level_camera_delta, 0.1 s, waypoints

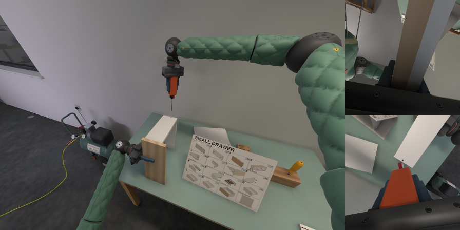R -1 321 649, -4 99 -12, -90 -8 -42, 42. L -102 598 375, 94 0 -35, 34 12 93, 33. Base. Camera 802, 0 62 78, 100 0 0

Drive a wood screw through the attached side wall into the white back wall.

R500514497500500500490 L500500500499500501467 B500500500
